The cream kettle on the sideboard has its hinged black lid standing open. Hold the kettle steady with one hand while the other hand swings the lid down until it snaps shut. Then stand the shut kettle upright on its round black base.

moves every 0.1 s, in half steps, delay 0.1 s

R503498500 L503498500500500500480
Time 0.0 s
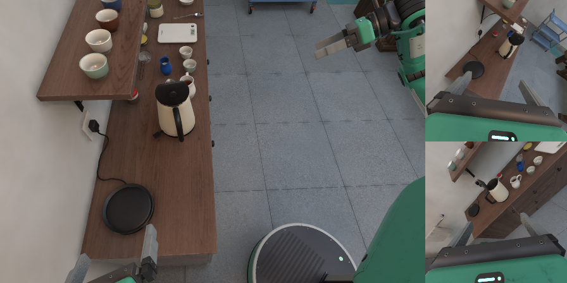C559 R573608391421560506537540584110e680641405 L462606264487564575591478535110e492641166

L503502506500498500500
L502506517500494500461
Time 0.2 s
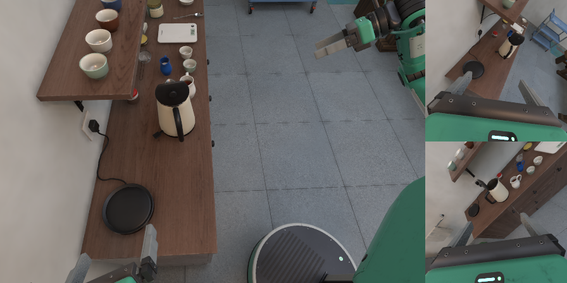C559 R573608391421560506537540584110e680641406 L462607265486564575591478535090e492641166

L503512538500488500500
L505520561500482500483
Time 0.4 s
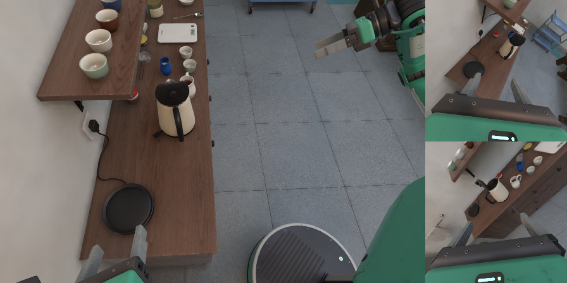C559 R573608391421560506537540584110e680641406 L462608268484565575589478539069e491641168

L505530581499478501500
L505534592499474501500
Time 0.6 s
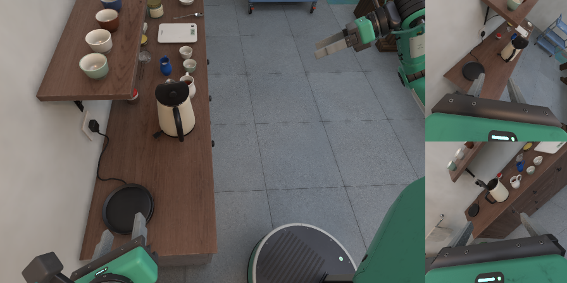C559 R573608391421561506537540584110e680641406 L462611277478565573586478546053e488642174

L506534596500472500500
L509536596500470500500e470526600
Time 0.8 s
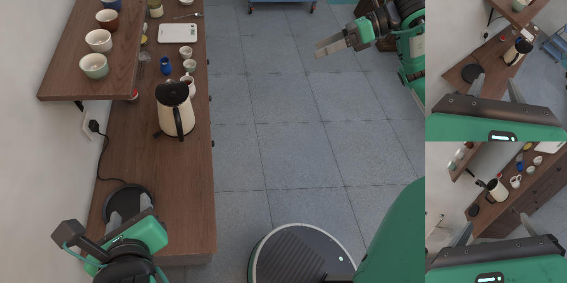C559 R573608391421561506537540584110e679641406 L462615287471565570581478555053e485644182

R503498497 L509538596500470500500
L510538595500470500500
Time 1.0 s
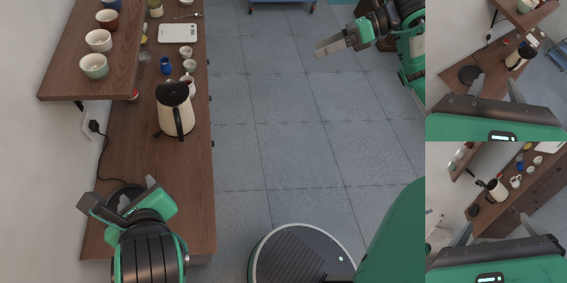C559 R573608391421561506537540584110e679641406 L463619297463565566575478563053e482647193

L512538594499470501500
L513538592499468501500
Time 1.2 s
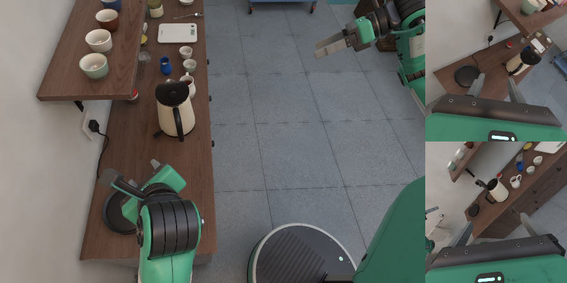C559 R573608391421561506537540584110e679641406 L464624307456566561567479571053e481648204

L514538591500468500500
L517540591500468500500
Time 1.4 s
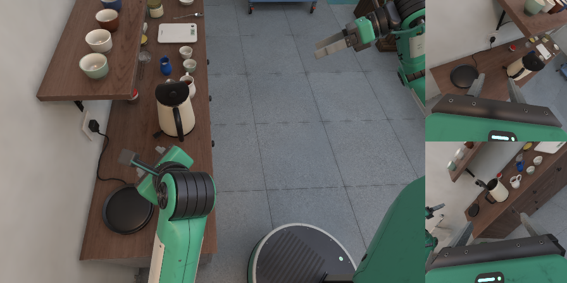C559 R573608391421561506537540584110e680641406 L465628317449566556558479578053e480650215

L519540590499468499500e499484595
L522540590497468500500e493452583
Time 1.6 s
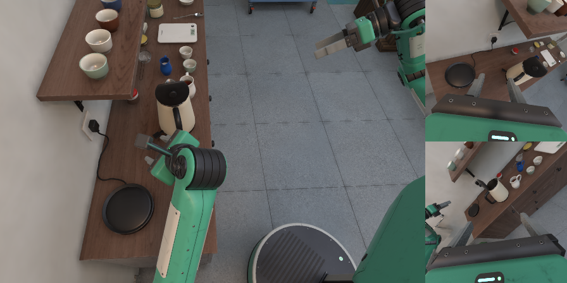C559 R573608391421561506537540584110e680641406 L467632327444566549549479585053e480649226

L522540587499468501500e495438582
L523542586500468500500e503438591
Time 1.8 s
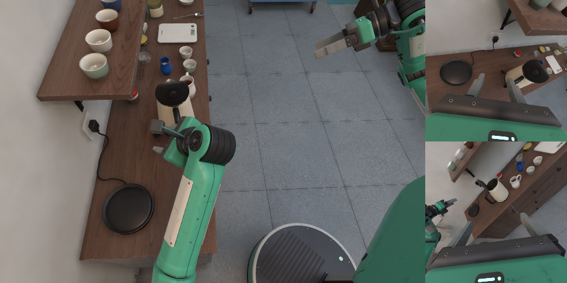C559 R573608391421560506537540584110e680641406 L469637336438567541539480590053e480642234

L526540586500468500500e510436595
L530540584499468499500e520434602
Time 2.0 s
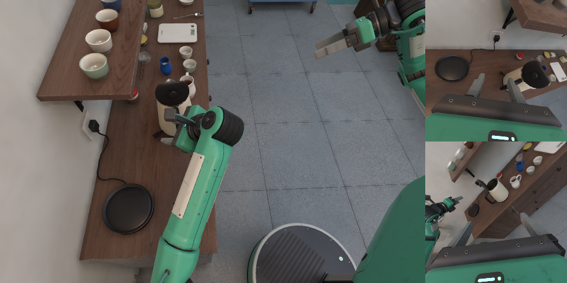C559 R573608391421560506537540584110e680641406 L472641346433566534528480594053e481636244

L534540583499468499500e530434607
L536540582500468500500e541436610
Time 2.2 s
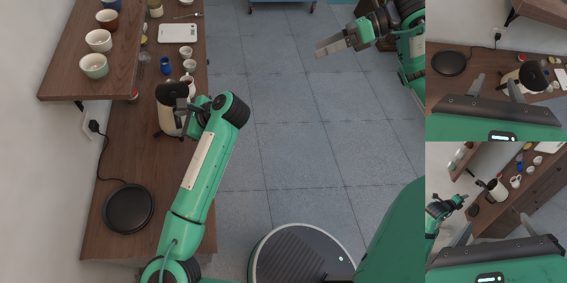C559 R573608391421560506537540584110e680641406 L475646355430567525516481597053e484629255

L537540580500468500500e553440615
L540540580499468499500e566446616
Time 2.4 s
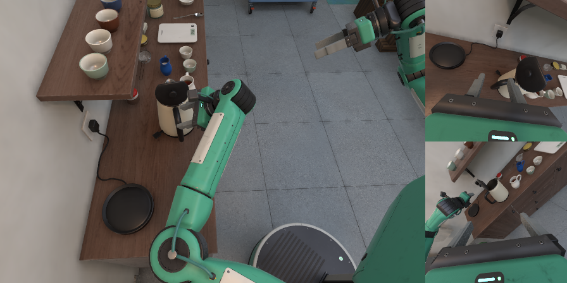C559 R573608391421560506537540584110e680641406 L479650364427566516504481598053e489622267

L543540578499468499500e582456615
L543540575499468499500e592486611
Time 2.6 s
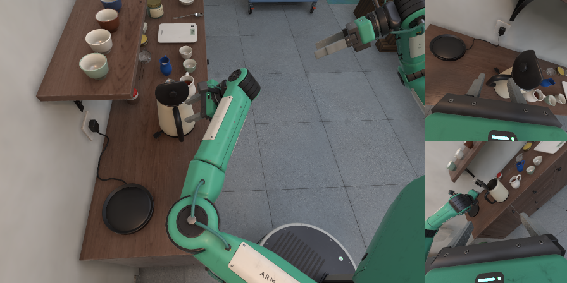C559 R573608391421560506537540584110e680640405 L483654372426566507493482598053e497617279

L536546562500468497500
L526554539500470497500
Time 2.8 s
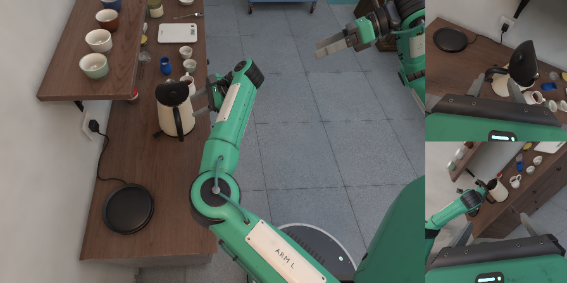C559 R573608391421560506537541584110e680640405 L487659380425567498481482596053e507618290

L508564509499472499500
L493566484500474500500
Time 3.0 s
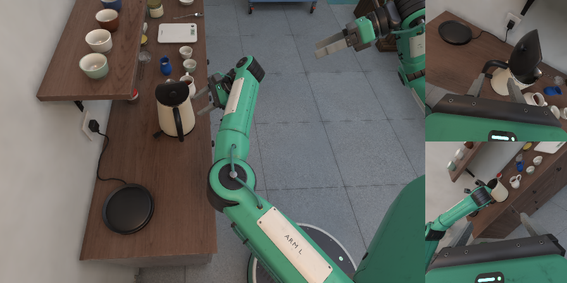C559 R573609391421560506537541584110e680640405 L488665382426567489471483594053e513622295

L485556473500478500500
L488540476500486500500
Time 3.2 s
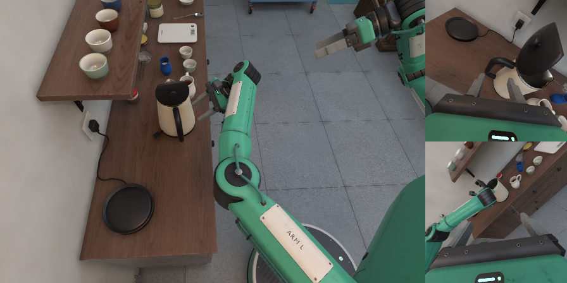C559 R573608391421560506537541584110e680640406 L487672379427567483463483591053e515626296

L492522483e501508501
L499506490500498500500
